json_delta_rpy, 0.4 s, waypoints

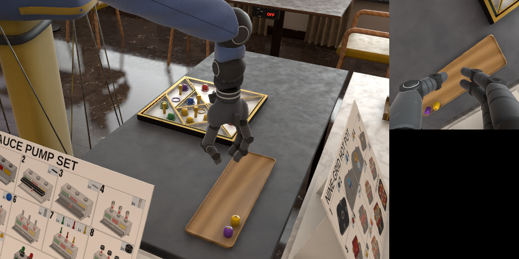R 648 -604 98, 4 3 -100, 88 47 5, 27, tips 0 -26 177, 15 24 178, -15 24 179. Base. Camera 590 -1496 737, -3 85 -53, 100 5 2

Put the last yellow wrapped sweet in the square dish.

{"arm": {"position": {"x": 20.6, "y": -156.0, "z": -14.5}, "rotation": {"roll": -0.5, "pitch": -0.4, "yaw": -12.8}, "thumb": {"thumb_x": 0.0, "thumb_y": -0.1, "thumb_z": 0.0}, "index": {"index_x": 0.0, "index_y": 0.1, "index_z": -0.1}, "middle": {"middle_x": 0.0, "middle_y": 0.1, "middle_z": -0.1}}}
